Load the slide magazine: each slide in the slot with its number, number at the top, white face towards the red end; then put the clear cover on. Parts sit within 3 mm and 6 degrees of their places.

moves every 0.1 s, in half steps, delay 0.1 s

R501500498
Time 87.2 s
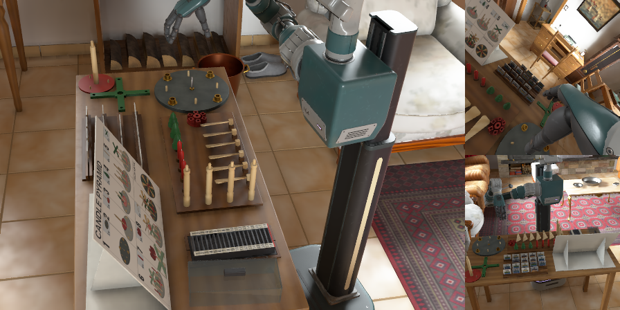C539 R477716653500600500407500463096t515488623i521606624m504606625r487607622l472604602e548722697

hold
Ri501500500r500489501l500498501
Ri502500500m501500500r500458494l502476507
Ri502500500m502500500r502437467l506446496
Rm502500500r503450448l507440468
Rl505463455
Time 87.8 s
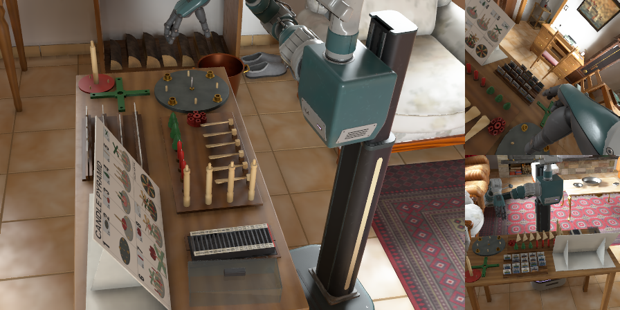C539 R477716653500600500407500463096t515488623i523605624m505606625r488561613l474575609e548722697

Rl501490465
Rl500500486
Rr500501495l500501494
B498499506
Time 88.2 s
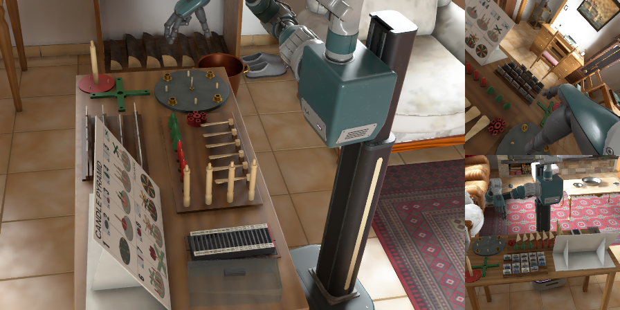C539 R477716653500600500407500463096t515488623i523606624m506606625r490539571l478538563e548722697

B492497520
B484494538
R504498500 B477491553
B473489562
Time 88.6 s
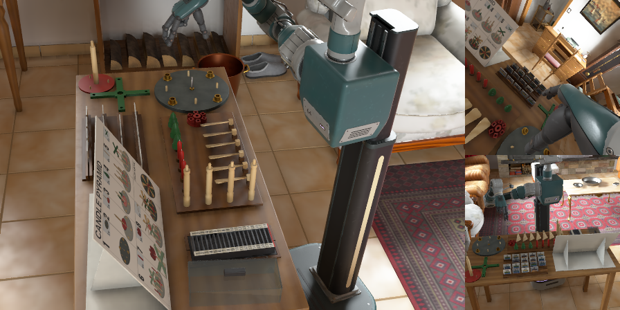C539 R476716649500600500409500458096t515488623i523606624m506606625r490540566l479539560e545722697

B474489562
B477491554
B484494539
B492497521
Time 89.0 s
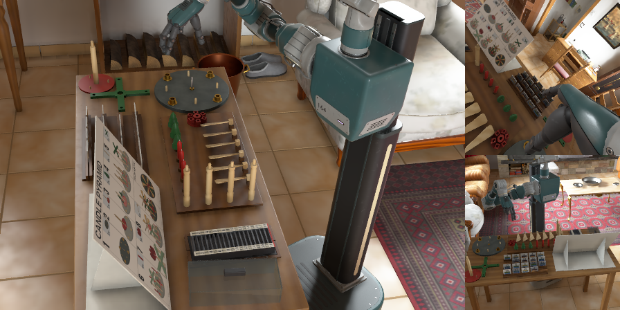C539 R475716638500600500418500443096t515488623i523606624m506606625r490540566l479539560e533722697

hold
hold
hold
hold
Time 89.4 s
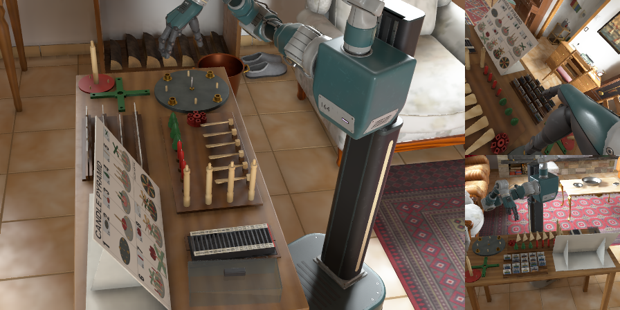C539 R474716635500600501420500440096t515488623i523606624m506606625r490540566l479539560e531722696

hold
R503494500t500504501i500493501m500496500
R501488498t500509501i500488501m500491500
Rt500511501i501486501m500488500
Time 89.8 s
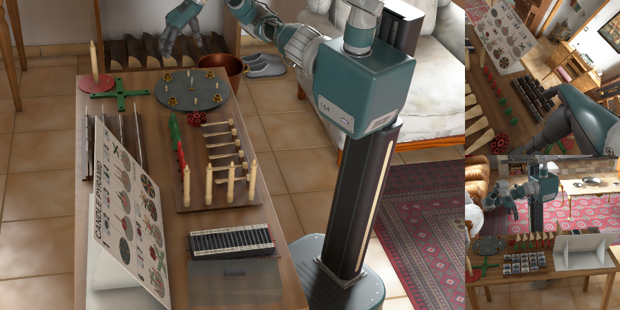C539 R474715635500600500420500440096t515490624i523601625m506604625r490540566l479539560e531722696

Rt500513500i501488500m500488500
R503498500t500512500i500489500m500488500
Rt500512500i500489500m500488500
Rt500513500i500489500m500488500
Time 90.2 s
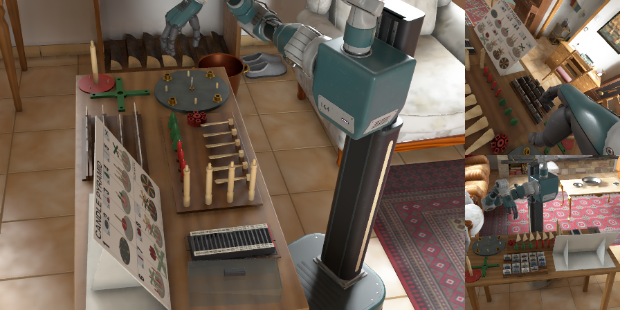C539 R474714635500600500420500440065t515506624i524584626m506588625r490540566l479539560e530722696

R503500497t500512500i500488500m500488500
R501500496t500510500i500488500m500488500
R498500493498500499500t500509500m500488500
R495502491t500509500i500494500m500495500e493506496
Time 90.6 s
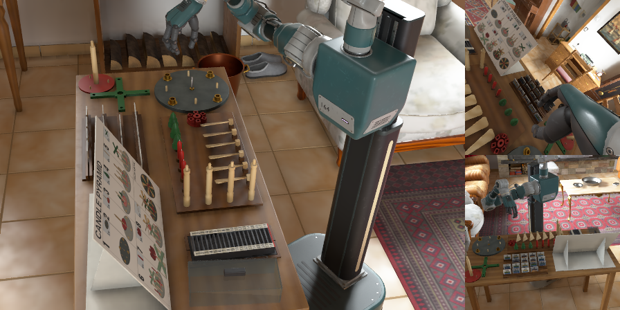C539 R474715635500600500420500440036t515520624i524569626m506572625r490540566l479539560e530722696

R495504488497500497500t500508500i500496500m500495500e488512493
R491504485496502499500t500503500m500496500e488512490
R490502481496502499500i500498499m500498499e485510490
R489504478496500499500t500506499i499496499m500496499r500500498l500500499e482510488
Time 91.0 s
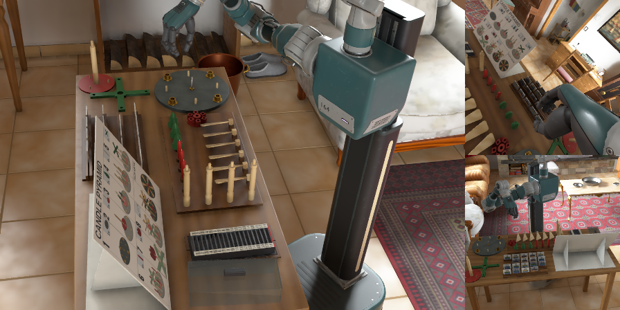C539 R472715632501600498419500441022t515528624i524564626m506565625r490540566l479539560e527723695

R489504475495500496500t500502500i500501500m500499500r500500499l501500500e477510487
R486502473495502496500r500500501e476510485
R485502472494502498500r500500501e474508481
R484500469496502499500t500499500e473508483
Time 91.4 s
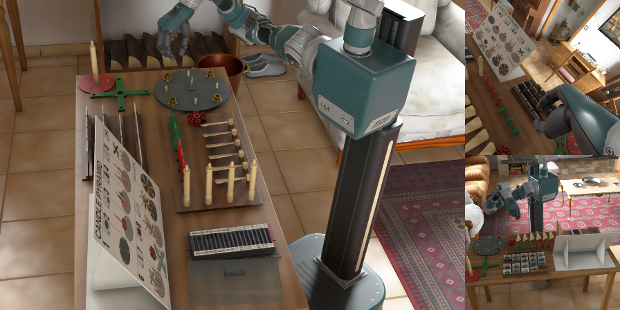C539 R469716627504600494419500441019t515530624i524564625m506564625r490540566l479539560e523724692

R484500466497502497500e472506484
R482498465497502497500e468502479
R482496465497502497500e470500480
R482494465498504499500e470498480
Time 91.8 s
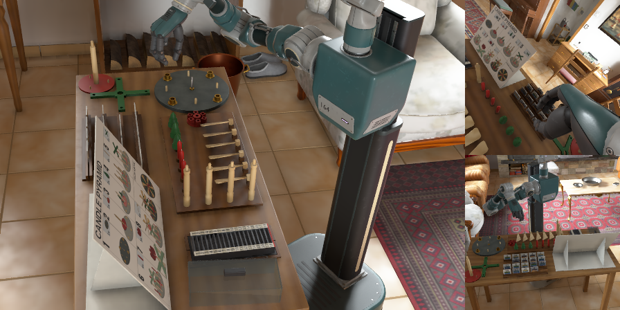C539 R465716620506599492418500442020t515529624i524565625m506564625r490540566l479539560e516724688

R481492466500504500500e468496479
R481490466500506500500e470492480
R481490469500506500500e471490479
R482488472502508501500e473488480
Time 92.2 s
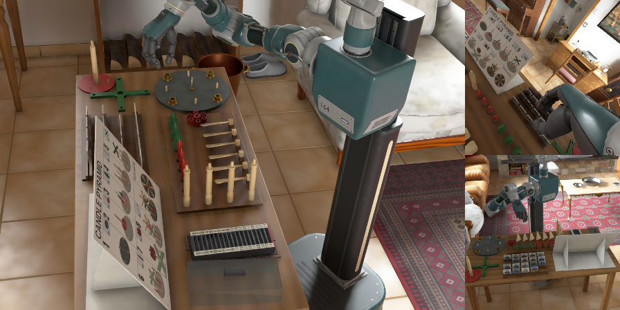C539 R461715613507599491417501445020t515529624i524565625m506564625r490540566l479539560e509722684

R482484475502508504500e476486482
R482484478502510504500e477486484
R483484483503512503500e480482486
R482484488503512503500e483480489
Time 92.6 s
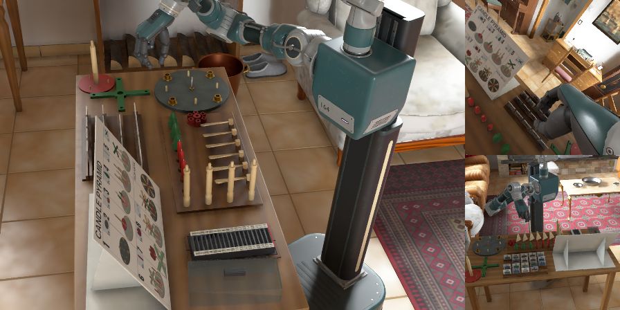C539 R456712608504600493413500450020t515529624i524565625m506564625r490540566l479539560e504718680

R482482490502512504500e488478493
R482482493503514505500e489478494
R481482498503516505500e491482495
R482484500503514505500e491482492
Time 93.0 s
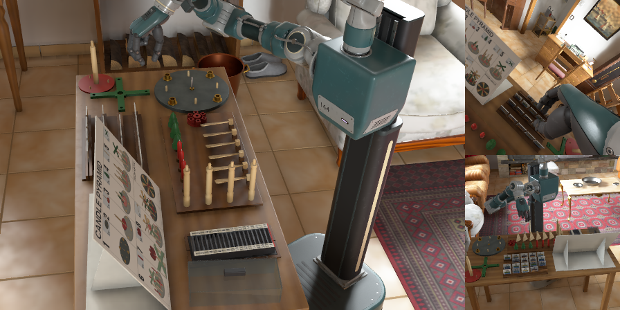C539 R452709607501600495409499459020t515529624i524565625m506564625r490540566l479539560e501712679

R483484504503514503500e496478499
R484484507502516504500e500476503
R485484511502516504500e504476508
R487486513502514504500e507478511
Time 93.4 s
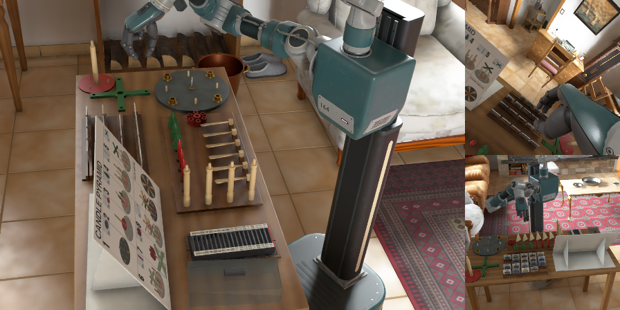C539 R447706608498600497405497469020t515529624i524565625m506564625r490540566l479539560e499708678

R487488513502514504500e505482509
R489490514502514504500e505482509
R490490512500512503500e505486509
R493492512500510503500e507490511
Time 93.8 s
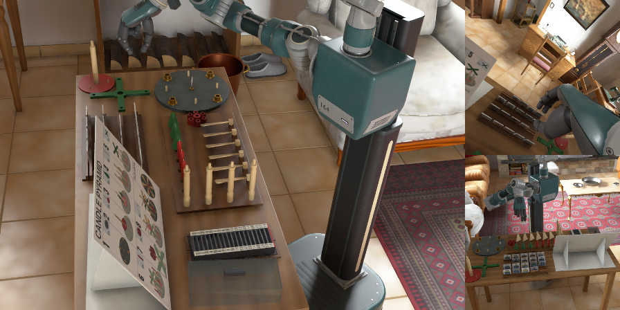C539 R444704611496600499402496479020t515529624i524565625m506564625r490540566l479539560e500704678

R494494511500508503500e505492509
R495494509500508503500e505494507
R496494507e505494504
R501496506500504500500e505496504
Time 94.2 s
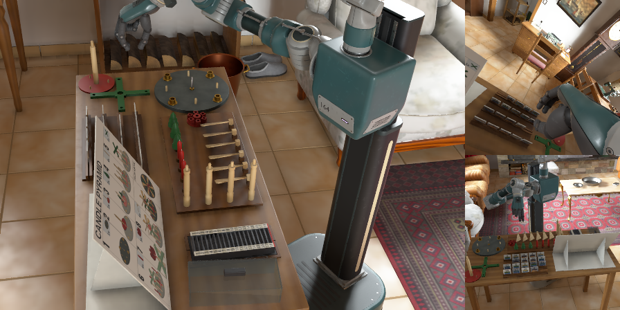C539 R442703613494600499401494484020t515529624i524565625m506564625r490540566l479539560e500703679

R502498504e505496504
R502498501e505496504
Re503498503
hold
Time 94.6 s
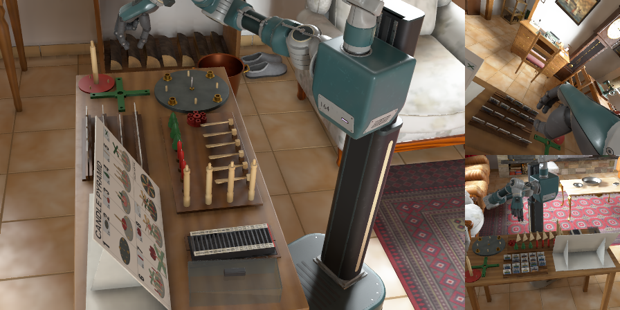C539 R442703614494600499401494486020t515529624i524565625m506564625r490540566l479539560e501702679

hold
hold
hold
R504498498
R507496498
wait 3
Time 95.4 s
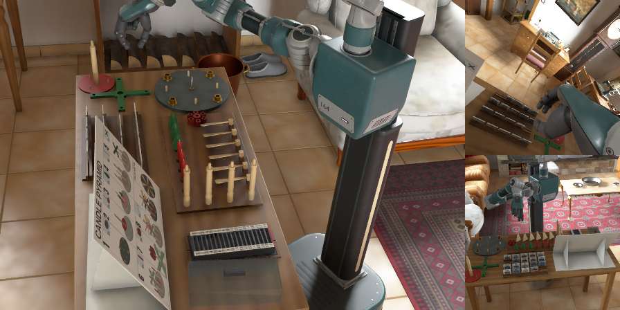C539 R442702614494600499401494486020t515529624i524565625m506564625r490540566l479539560e501702679

R503514500
R503532500502502501500
R503556500
R501576498e545480537
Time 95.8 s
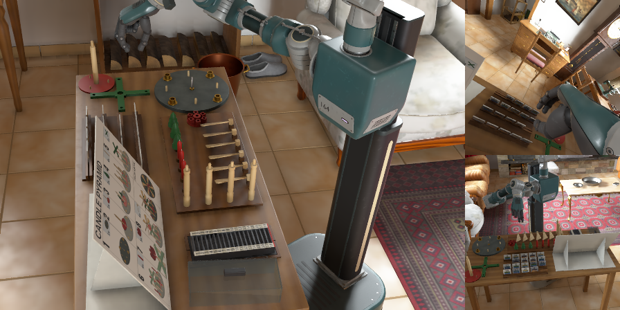C539 R442706614494600499401494486020t515529624i524565625m506564625r490540566l479539560e503702681

R500600500e548474539
R500614500e541476532
R502620501500500503500e533478522
R503620500e521484512
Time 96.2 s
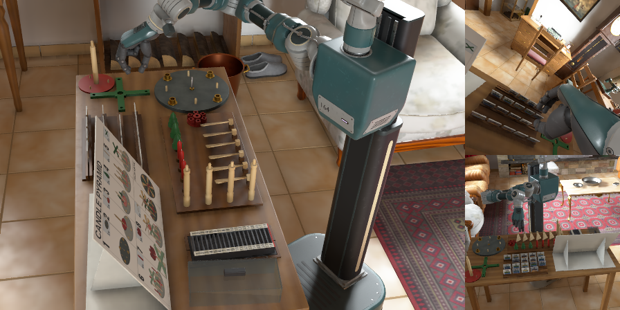C539 R442726614494600500401494486020t515529624i524565625m506564625r490540566l479539560e511697688

R503604500e511490506
R503582500e503498503
R503554500
R503534500
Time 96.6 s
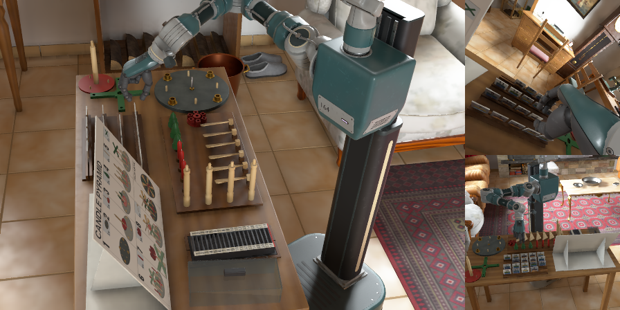C539 R442748614494600500401494486020t515529624i524565625m506564625r490540566l479539560e513696689

R503516500
hold
hold
R503498500
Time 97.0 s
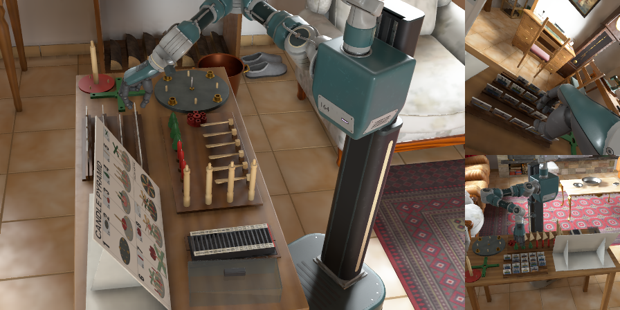C539 R442752614494600499401493486020t515529624i524565625m506564625r490540566l479539560e513696689

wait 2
R503518497
R501536496500498500500
R501546496
R503544497
